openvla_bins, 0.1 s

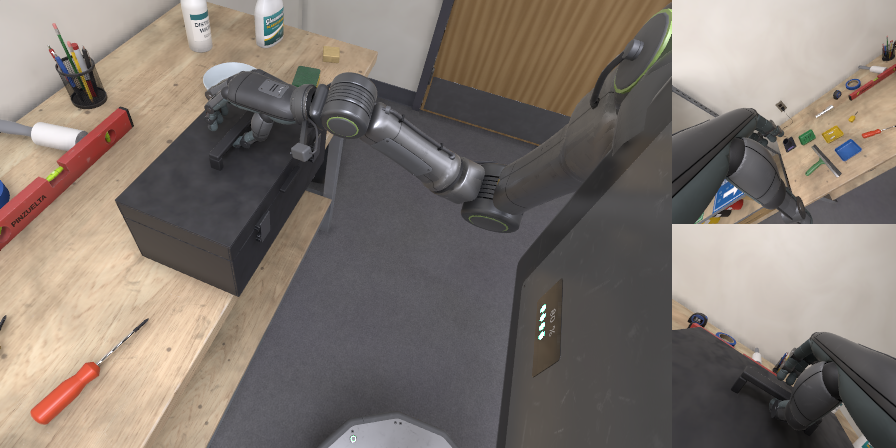R -196 -167 750, -58 31 75, -72 -62 -30, 31, tips 18 30 148, 25 78 148, 5 79 148, -14 82 145, -33 85 130. L -265 191 -77, -10 60 79, 93 33 -14, 114, tips 18 13 147, 25 -124 148, 5 -124 149, -15 -125 145, -33 -123 122. Camera 1610, 10 -60 -79

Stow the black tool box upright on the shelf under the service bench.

128 128 128 128 128 128 73 127 129 128 128 128 128 128 128 128 128 128 128 128 128 128 128 128 128 128 128 128 255 128 128 128 128 128 128 128 128 128 128 128 128 128 128 128
